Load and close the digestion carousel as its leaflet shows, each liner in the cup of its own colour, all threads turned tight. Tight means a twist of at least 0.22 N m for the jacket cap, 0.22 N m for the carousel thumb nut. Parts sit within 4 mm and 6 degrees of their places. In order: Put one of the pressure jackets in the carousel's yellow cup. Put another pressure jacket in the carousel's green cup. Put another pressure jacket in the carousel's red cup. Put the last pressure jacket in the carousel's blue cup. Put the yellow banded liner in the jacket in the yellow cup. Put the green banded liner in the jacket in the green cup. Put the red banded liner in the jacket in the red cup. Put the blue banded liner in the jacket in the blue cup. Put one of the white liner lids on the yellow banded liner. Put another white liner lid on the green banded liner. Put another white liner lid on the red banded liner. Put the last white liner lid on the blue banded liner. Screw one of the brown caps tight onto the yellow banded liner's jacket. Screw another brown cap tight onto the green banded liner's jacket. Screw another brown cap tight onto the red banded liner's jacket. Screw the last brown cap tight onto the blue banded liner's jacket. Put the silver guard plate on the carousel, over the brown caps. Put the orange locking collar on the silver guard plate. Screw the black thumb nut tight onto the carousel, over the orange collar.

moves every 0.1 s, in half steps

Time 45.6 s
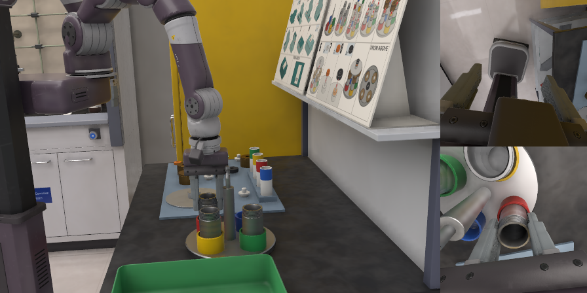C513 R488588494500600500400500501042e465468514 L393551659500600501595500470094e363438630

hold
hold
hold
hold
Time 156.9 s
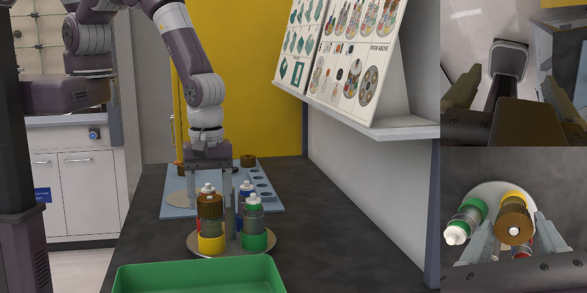C513 R490579473500600500401500484060e460469506 L393551659500600501595500470094e363438630

R498498500500416500460
R498498502500450500460
R498498502500482498490
R498498500500498498490
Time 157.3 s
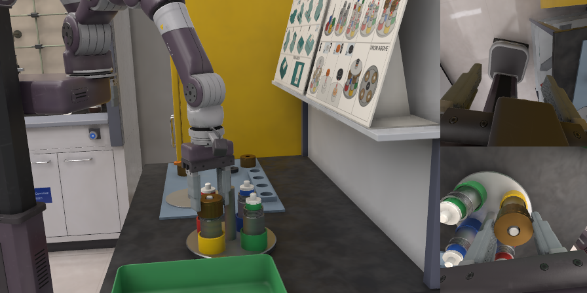C513 R490579473500600500411500454052e460469506 L393551659500600501595500470094e363438630

R498498500500506500490
R498498500500532500500
R498500502500562500500
R498500502500590500500
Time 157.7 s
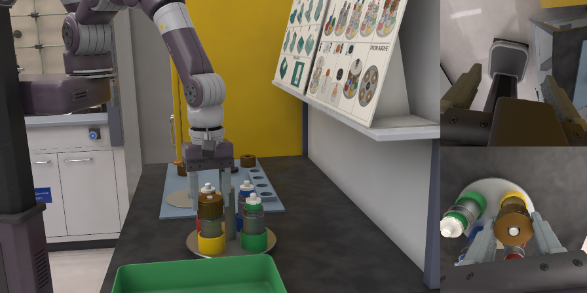C513 R490579473500600500401500485052e460469506 L393551659500600501595500470094e363438630

R498502502500606500500
R498502502500612500500
R498502502500614500500
R498502502500614500500
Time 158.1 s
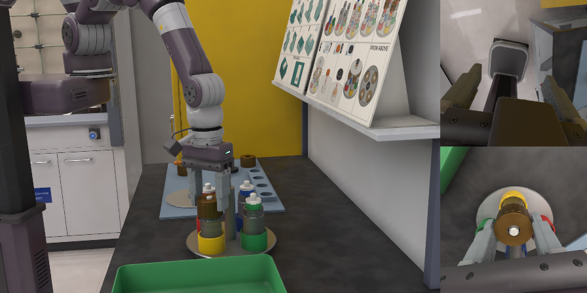C513 R490579473500600500423500564052e460469506 L393551659500600501595500470094e363438630

R498502502500614500500
R498502502500614500500
R498502502500614502500
R498502502500616502500
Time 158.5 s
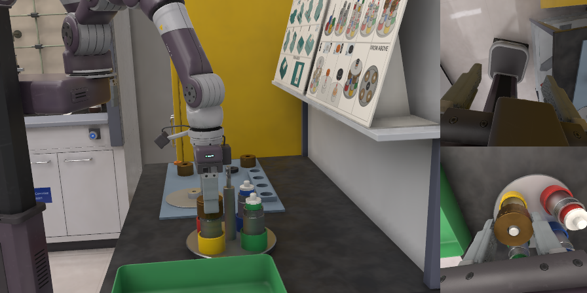C513 R490579473500600500499500600052e460469506 L393551659500600501595500470094e363438630

R498502502500616500500
R498502500500614500500
R498502500500614500500
R498502500500614502500
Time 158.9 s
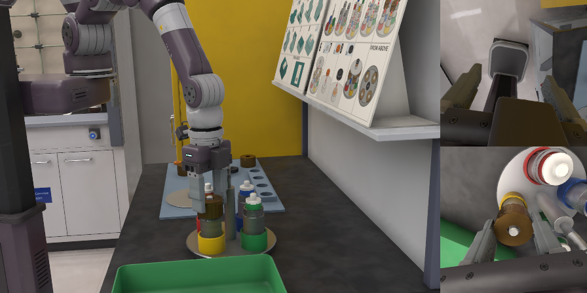C513 R490579473501600500576500565052e460469506 L393552659500600501595500470094e363438630

R500502500500614502500
R498502500500614500500
R498502500500614500500
R498502500500614500500
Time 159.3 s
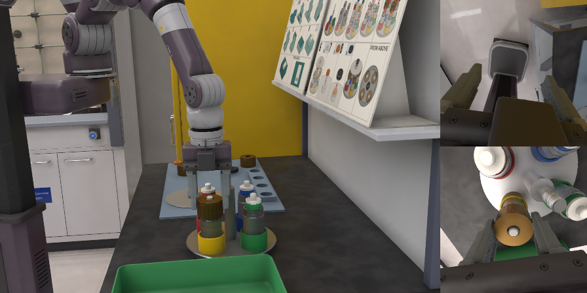C513 R490579473500600500599500485052e460469506 L393552659500600501595500470094e363438630

R498502500500614500500
R498502500500614500500
R498502500500614500500
R498502500500614500500
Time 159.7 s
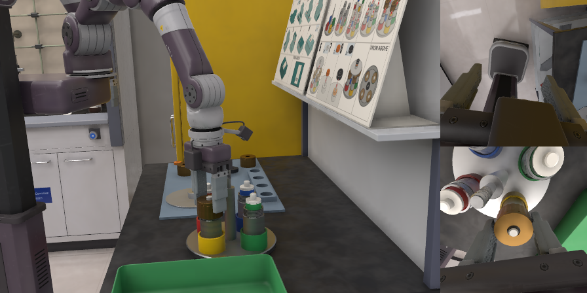C513 R490579473501600500553499415052e460469506 L393552659500600501595500470094e363438630

R498502500500616500500
R498502500500614500500
R498502500500614500500
R498502500500602500500
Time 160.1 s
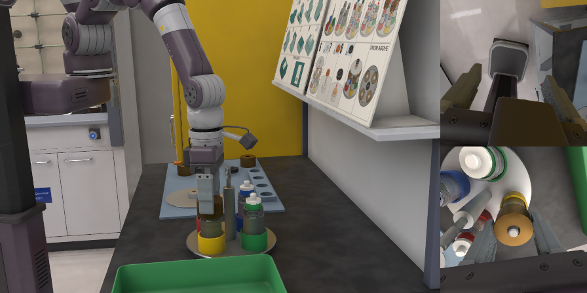C513 R490579473500600499471500404052e460469506 L393552659500600501595500470094e363438630

R498502502502584500500
R498502502502552500500
hold
hold
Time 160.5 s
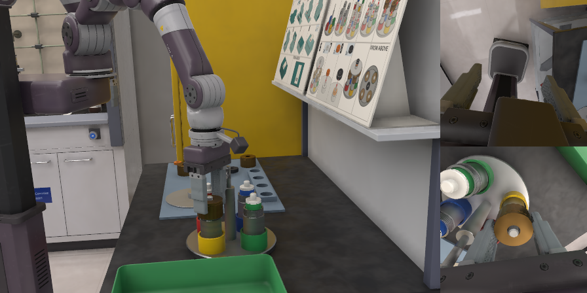C513 R490580473500600500443500418052e460469506 L393551659500600501595500470094e363438630

hold
R498498500500500500500
hold
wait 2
R498498500500500500510
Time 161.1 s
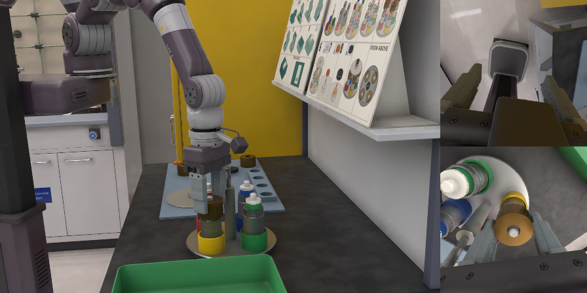C513 R490580473500600499442500418052e460469506 L393551659500600501595500470094e363438630

R498498500500500500508
hold
hold
R498498502500488500500
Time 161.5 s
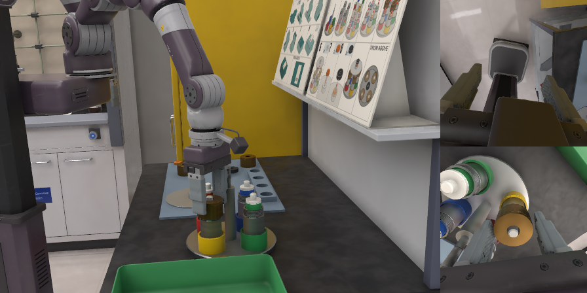C513 R490580472500600500443500418060e460469506 L393551659500600501595500470094e363438630

R498498502502458500500
R498498502502426500500
R498498500500402500500
R498498500500390498500
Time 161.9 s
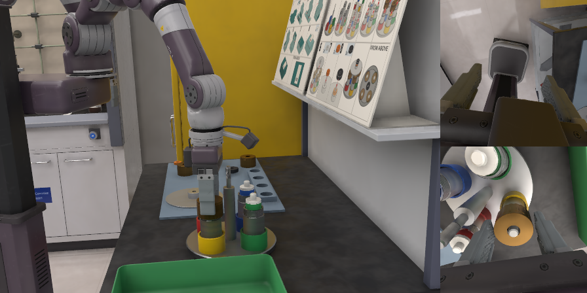C513 R490580473500600500499500400060e460469506 L393551659500600501595500470094e363438630

R498498502500384498500
R498498502500382500500
R498498500500382500500
R498498500500384500500
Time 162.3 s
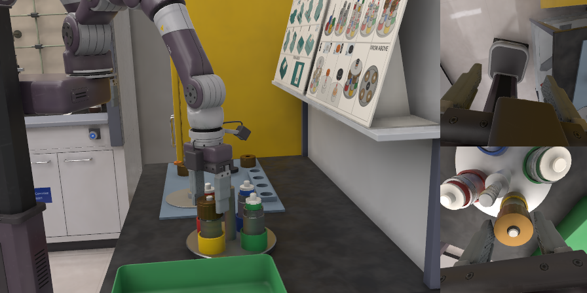C513 R490580473500600500577500436060e460469506 L393551659500600501595500470094e363438630

R498498500500384500500
R498498500502384500500
R498498500502382500500
R498498500500384500500
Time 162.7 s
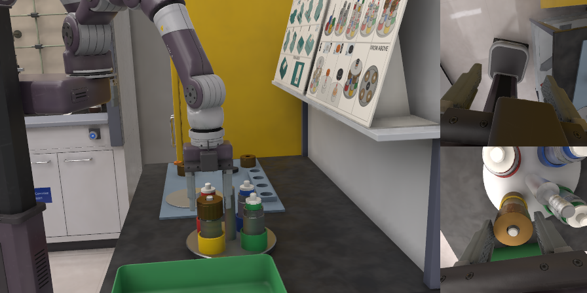C513 R490580473500600500598500519060e460469506 L393551659500600501595500470094e363438630

R498498502500384500500
R498498502500388500500
R498498500500400498500
R498498500500422500460
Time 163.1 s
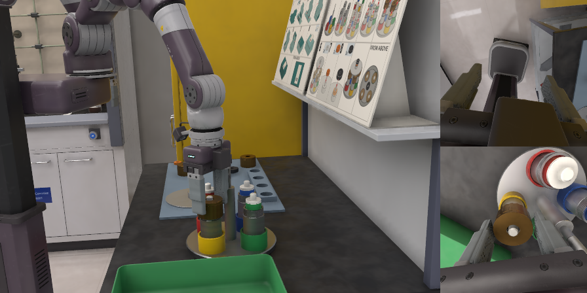C513 R490580473500600500556500583060e460469506 L393551659500600501595500470094e363438630

R498498500500460500460
R498498500500488500460
R498498502500500500490
R498500502500510500490
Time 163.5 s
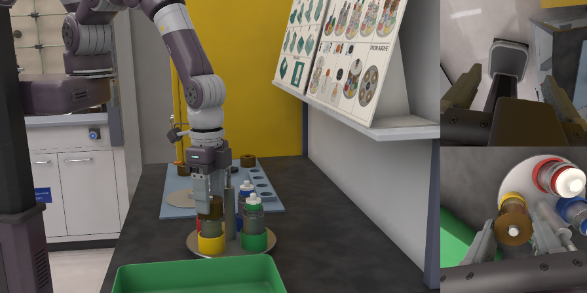C513 R490580473500600500547500588052e460469506 L393551659500600501595500470094e363438630

R498500502500542500490
R498502502500574500500
R498502502500598500500
R498502502500612500500
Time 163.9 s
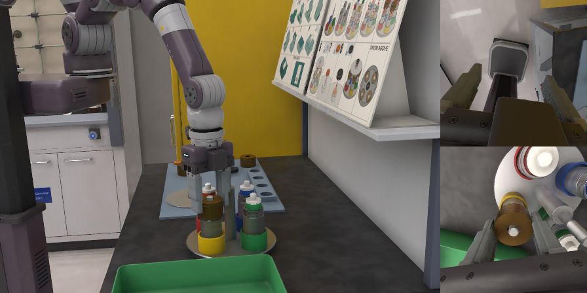C513 R490580473500600500588500547052e460469506 L393551659500600501595500470094e363438630

R498502502500618500500
R498504500500618500500
R498504500500620500500
R498504502500616500500
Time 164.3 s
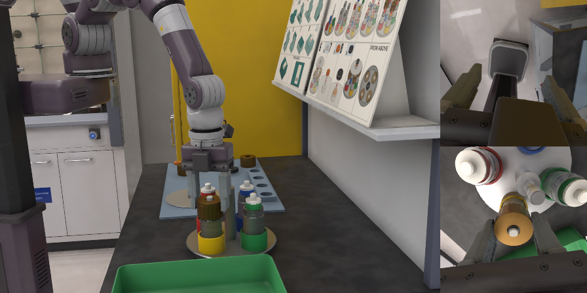C513 R490580473500600500592500461052e460470506 L393552659501600501595500470094e363438630

R498502502500600500500
R498502500502584502500
R497502495505572503500
R496502489509562502500
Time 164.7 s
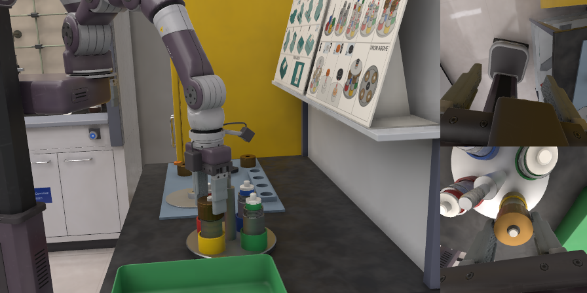C513 R490580472500600503553502415052e460470505 L393552659500600501595500470094e363438630

R495504487509556504500
R495504485507554505500
R497506488503554503500
R498506488501548504500
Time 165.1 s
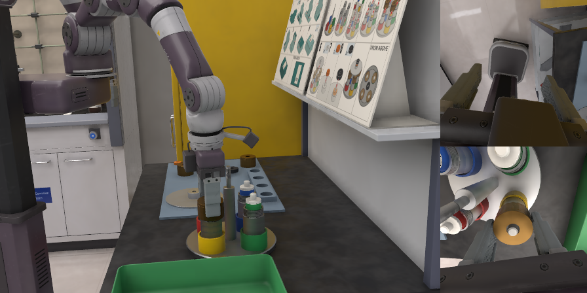C513 R489580471500600508518508402052e459473503 L393552660501600500595500470094e363438630

R499504488498530502500
hold
hold
R503504495494504501500
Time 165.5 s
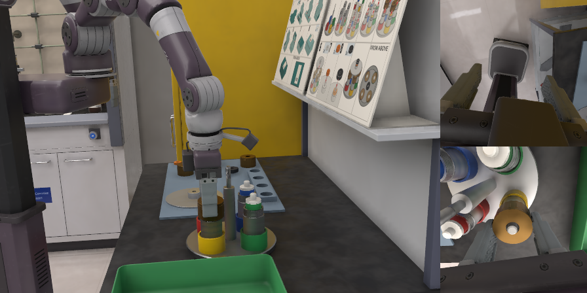C513 R489580471500600508510508401052e459473503 L393552660501600500595500470094e363438630

R502502502488504501500
R503500505487502499500
R504498507489498498510
R503498505493498497500
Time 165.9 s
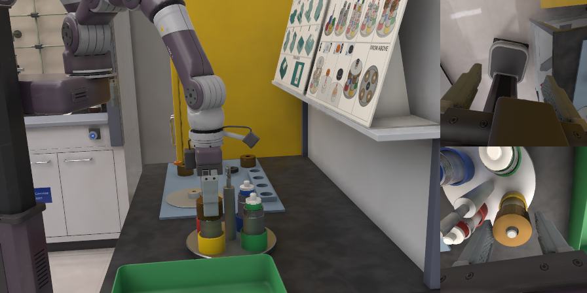C513 R490580472500600500509500400062e460470506 L393551659500600501595500470094e363439630

hold
hold
R496492501
R496470501
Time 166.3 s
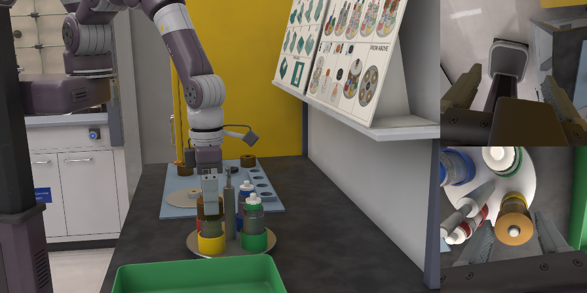C513 R490579473500600500509500400062e460469506 L393551659500600501595500470094e363438630

R498442502500500500511
R502414510500498500500
R505402522500492500500
R510422547502482500500
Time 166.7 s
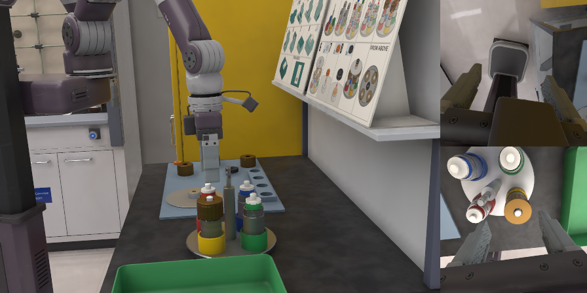C513 R491561476501600499513499401073e457456511 L393551659500600501595500470094e363438630

R516450574502472502500
R519476590500464502500
R518492596500462502500
R515500599502462502500
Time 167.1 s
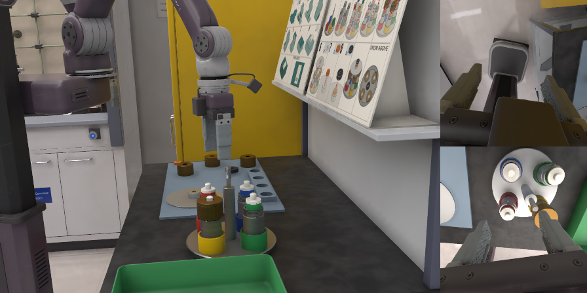C513 R495557495500600499538499408073e459447522 L393552659500600501595500470094e363438630

R513504598502462500500
R508512596502460500500
R504520597502460500500
R502522598502462500500
